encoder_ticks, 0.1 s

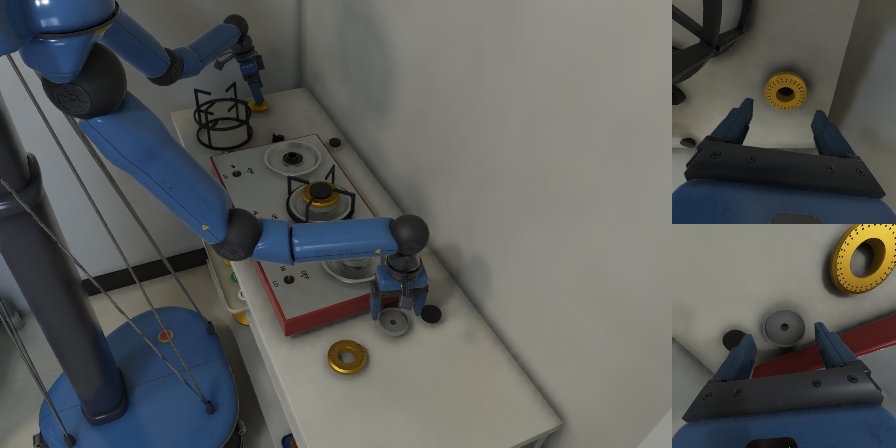R joints 23 26 72 0 -98 -98, 551 -414 60, 0 0 -100, -97 26 0, 82. L joints 39 32 62 12 -85 -54, 556 538 63, 24 -7 -97, 26 97 0, 82. Torso joints 701. Base. Camera 102 -1039 1007, 32 66 -68, 92 -40 4
2309,2343,2868,2050,932,933,82,2487,2407,2755,2181,1079,1438,82,701,0,0,2048

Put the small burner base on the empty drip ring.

2308,2342,2870,2050,932,934,82,2486,2406,2757,2181,1078,1439,82,701,0,0,2048
